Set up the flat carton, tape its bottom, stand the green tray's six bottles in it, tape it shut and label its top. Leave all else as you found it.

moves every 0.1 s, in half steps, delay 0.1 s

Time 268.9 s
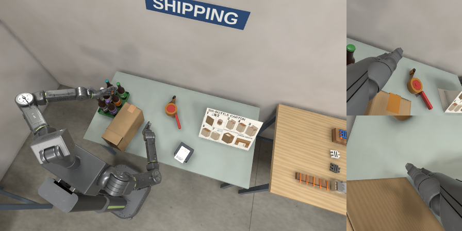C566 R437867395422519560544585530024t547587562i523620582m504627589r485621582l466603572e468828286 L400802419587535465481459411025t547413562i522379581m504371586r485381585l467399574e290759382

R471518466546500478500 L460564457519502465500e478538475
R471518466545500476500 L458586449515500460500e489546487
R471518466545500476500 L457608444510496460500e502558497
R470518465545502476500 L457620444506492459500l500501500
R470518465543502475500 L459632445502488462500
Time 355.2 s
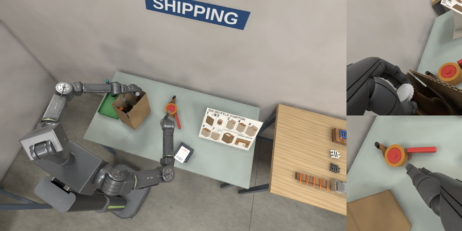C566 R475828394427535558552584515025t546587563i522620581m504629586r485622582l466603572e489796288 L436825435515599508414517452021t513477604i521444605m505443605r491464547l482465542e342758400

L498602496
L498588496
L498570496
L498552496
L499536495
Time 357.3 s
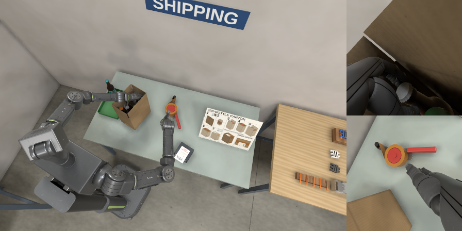C566 R475828394426535558552584515025t546587563i522620581m504629586r485622582l466603572e488795289 L436851435515598509414518452037t513485604i520436605m505434605r491465549l481466545e350773395

Lm500502500r500500503l500500501
Lm500503500r500500502l500500501
Ll500500502
Lr500500502l501500501
L498492496l501500501
L498482496r500500501l501500501
L498462496
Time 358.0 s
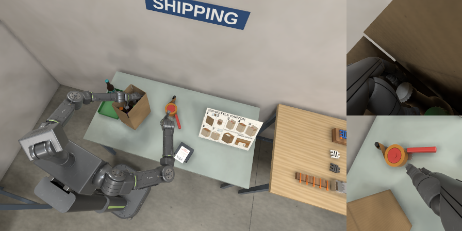C566 R475828394426535558552584515025t546587563i522620581m504629586r485622582l466603572e488795289 L436851435515598509414518452038t513486604i520436605m505436605r491466555l482467548e350773395

L496442495l500500501
L491416495
L487390494e464432525
L483372494
L481362493
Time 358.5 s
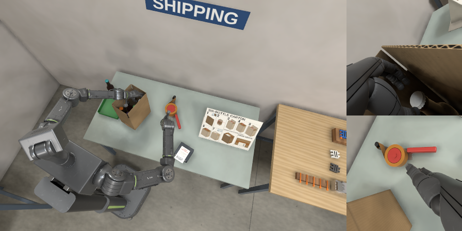C566 R475828394426535558552584515025t546587563i522620581m504629586r485622582l466603572e488795289 L436842435515598509414518452038t513486604i520436605m505436605r491466555l482467550e345768398

L481370493
L484388492
L479418504498498499500
L466450522496494495500e475466503
L443478548493484491500
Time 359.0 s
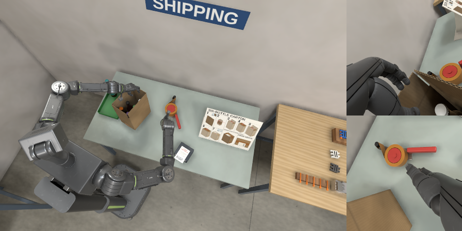C566 R475828394426535558552584515025t546587563i522620581m504629586r485622582l466603572e488795289 L433817435516598509414518452038t513486604i520436605m505436605r491466555l482467550e337754401

L417494576492476486500
L394504595494468480500
L382514604497462477500
L375530602501458479500
L374546597505456484500
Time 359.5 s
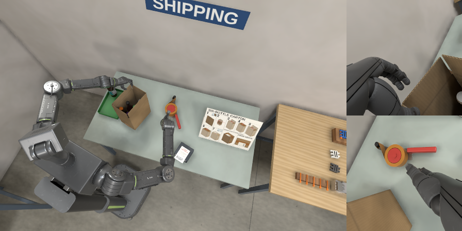C566 R475828394426535558552584515025t546587563i522620581m504629586r485622582l466603572e488795289 L418815448524597508424523439038t513486604i520436605m505436605r491466555l482467550e326754399

L375560588509456493500
L374572578511456504500
L373576571510454515500e479552480
L374576566504454524500
L371570567501452529500
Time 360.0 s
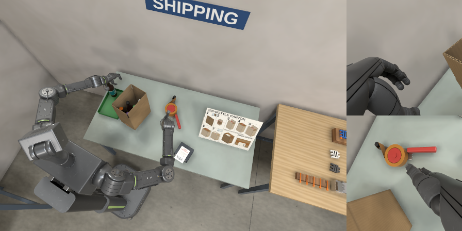C566 R475828394427535558552584515025t546587563i522620581m504629586r485622582l466603572e488795289 L397824464525595518443529423038t513486604i520436605m505436605r491466555l482467550e317764395

L371566567497452533500
L380556563495456532500
L398544553493462526500
L425528539495472520500
L456514523
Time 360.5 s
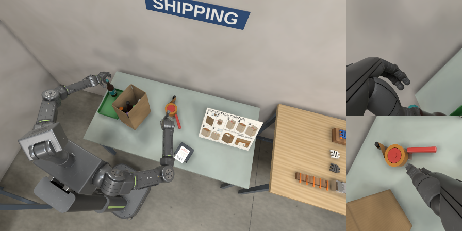C566 R475828394427535558552584515025t546587563i522620581m504629586r485622582l466603572e488795289 L372838477502598521464520409038t513486604i520436605m505436605r491466555l482467550e319768395

hold
hold
L499498497
hold
hold
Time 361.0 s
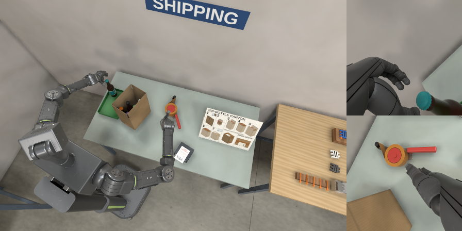C566 R475828394427535558552584515025t546587563i522620581m504629586r485622582l466603572e488795289 L364841482493598518472516405038t513486604i520436605m505436605r491466555l482467550e322769395

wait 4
L502506497t500504500i500496500m500496500
L502516497
L504530498
L501540498
L501544498
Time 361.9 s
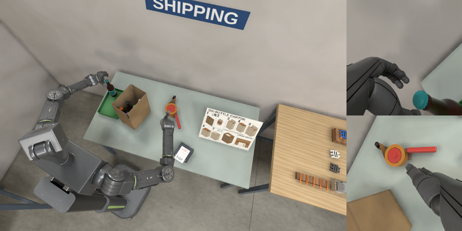C566 R475828394427535558552584515025t546587563i522620581m504629586r485622582l466603572e488795289 L365843482493598518472516405044t513489604i520432605m505432605r491466555l482467550e323770395

L501542498
L502536497
L500528496
L500516496
hold
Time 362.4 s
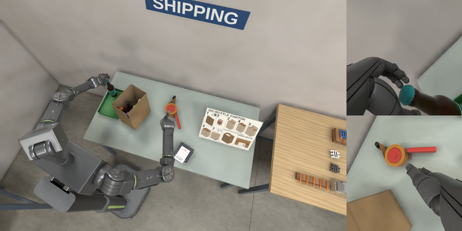C566 R475828394427535558552584515025t546587563i522620581m504629586r485622582l466603572e488795289 L365851482493598518472516405045t513489604i520432605m505432605r491466555l482467550e329775394

hold
L500500496
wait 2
Lt500496500i500503500m500503500
Lt500491500i500508500m500508500
Lt500488500i500512500m500512500
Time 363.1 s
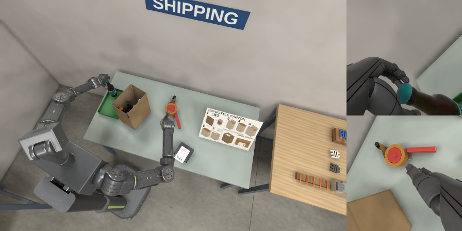C566 R475828394427535558552584515025t546587563i522620581m504629586r485622582l466603572e488795289 L365852482493598519472516405045t513489604i520432605m505432605r491466555l482467550e330776394

Lt500489500i500511500m500512500
Lt500495499i499503499m500502499
Lt501487496i499505498m500504497r500500498l501500498
Lt502477492i498509496m500509495
Lt502478492i499511497m499511496r500500498
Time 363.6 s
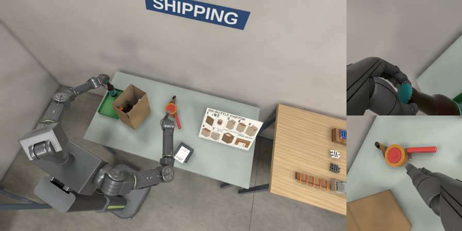C566 R475828394427535558552584515025t546587563i522620581m504629586r485622582l466603572e488795289 L365852482493598518472516405024t513478604i520442605m505441605r491466555l482467549e330776394

Lt502478492i498513496m499512496r500500498l500500498
Lt502478492r500500498
Li498514496r500500498l500500498
Lr500500498l501499498
hold
Lr500500498l500499498
hold
Lr500499498
hold
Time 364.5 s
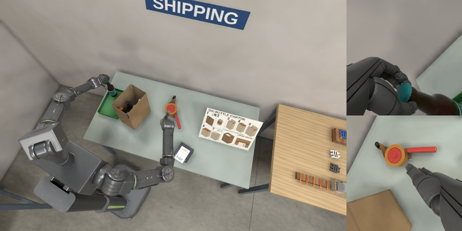C566 R475828394427535558552584515025t546587563i522620581m504629586r485622582l466603572e488795288 L365852482493598518472516405022t513477604i520442605m504443604r492466549l482466544e330776394

L499494495
hold
Lt501478492r500499499l500499499
L500494496
hold
hold
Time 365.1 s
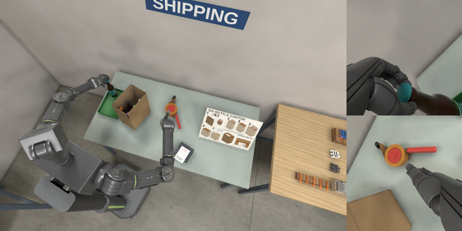C566 R475828394427535558552584515025t546587563i522620581m504629586r485622582l466603572e488795288 L365852482493598518472516405022t512477604i520443605m504443605r492464547l482465543e329776394

L500484496
L500470496e489480507
L500446496
L499422495
L500388493
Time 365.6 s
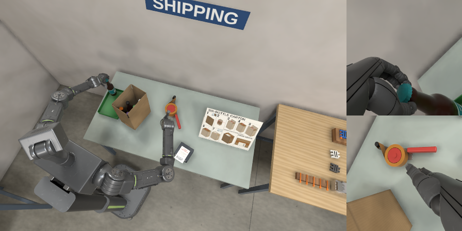C566 R475828394427535558552584515025t546587563i522620581m504629586r485622582l466603572e488795288 L365848482493598519472516405022t512477604i520443605m504443605r492464547l482465543e327774395

L500364493
L500348493
L500342493e455426505
L501340494e463428503
L502340492e472430504
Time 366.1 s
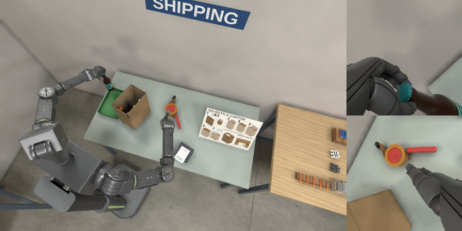C566 R475828394426535558552584515025t546587563i522620581m504629586r485622582l466603572e488795288 L365827482493598519472516405022t512477604i520443605m504443605r492464547l482465543e316762395

L509340489e478436501
L516340484500504500500e482438499
L526342476500506500500
L533346468500508500500
L544350461500510500500
